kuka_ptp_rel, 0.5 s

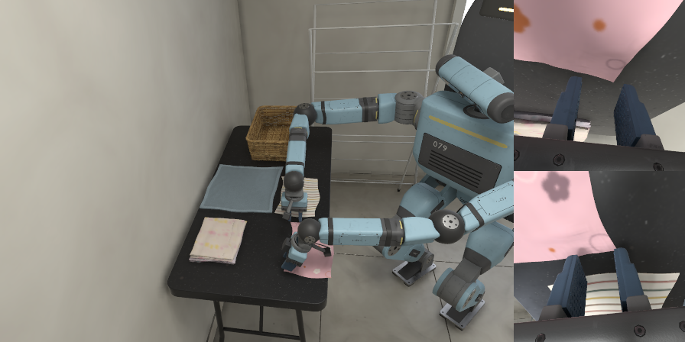R joints 85 46 -94 91 -94 82 1, 647 -299 773, 0 0 -100, 71 -70 0, 31. L joints 77 -14 -69 29 65 -65 -5, 807 -140 778, 29 -30 -91, 72 70 0, 35. Torso joints 115. Camera 1287 515 1783, -41 -69 -60, -82 57 -9

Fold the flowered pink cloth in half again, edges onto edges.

R: PTP_REL {A1 1.71, A2 -1.55, A3 0.84, A4 1.94, A5 0.93, A6 2.67, A7 3.35}
R: GRIP(34.5)
L: PTP_REL {A1 3.60, A2 -1.19, A3 3.69, A4 -8.01, A5 7.10, A6 -12.75, A7 -36.29}
